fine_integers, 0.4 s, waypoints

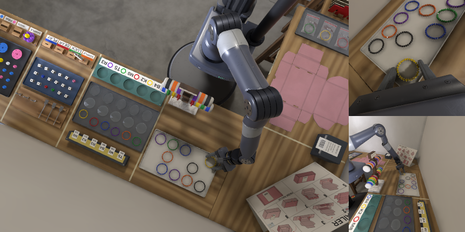R 586 228 24, 48 -42 -77, -65 -76 1, 61. Base. Camera 512 -11 1108, -6 -4 -100, -41 91 -1
58627,22780,2388,25779,-9381,9309,6149,0,0,0

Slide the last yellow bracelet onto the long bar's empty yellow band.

55895,21541,5388,25440,-6514,8385,5819,1,5,0
